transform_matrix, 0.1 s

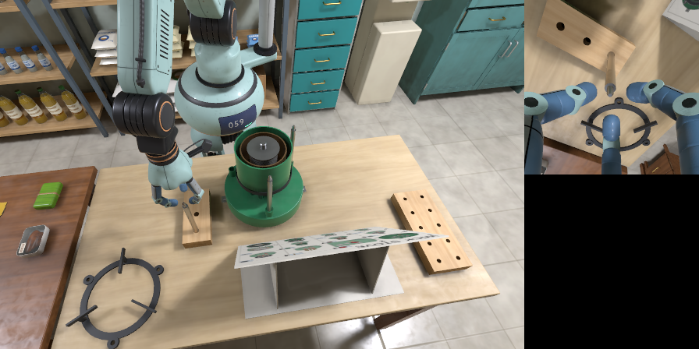R 376 -291 220, 0 0 -100, 92 -38 -1, 32, tips 0 -24 146, 21 12 146, -20 12 146. Base. Camera 778 -304 766, -52 30 -80, 51 86 -1
matrix: 0.385 0.923 -0.004 0.376 0.923 -0.385 0.005 -0.291 0.003 -0.006 -1.000 0.220; gripper: 0.032; thumb: 0.000 -0.024 0.146; index: 0.021 0.012 0.146; middle: -0.020 0.012 0.146
base: 0.000 0.000 0.000

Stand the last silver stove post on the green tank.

matrix: 0.359 0.933 0.002 0.374 0.933 -0.359 0.001 -0.295 0.002 0.002 -1.000 0.213; index: 0.020 0.012 0.146; middle: -0.021 0.012 0.147
